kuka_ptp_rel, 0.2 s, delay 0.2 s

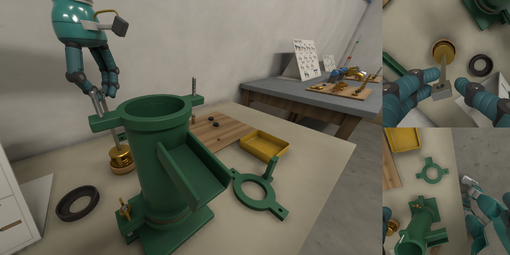R joints 98 72 -54 117 -67 105 44, 362 -197 384, 0 1 -100, -88 -48 0, 126, tips 0 -75 146, 12 74 147, -12 74 147. L joints 102 60 -91 94 -77 78 -133, 495 194 227, 0 1 -100, -100 9 0, 21, tips 0 18 145, 12 -15 147, -12 -23 147. Torso joints 481. Base. Head 0 30. Camera 199 0 311, 87 0 -50, 0 -100 0

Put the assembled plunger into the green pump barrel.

L: GRIP(11.2)
L: SET_thumb({thumb_x 0.0, thumb_y -2.4, thumb_z 0.0})
L: SET_index({index_x 0.0, index_y 2.8, index_z 0.1})
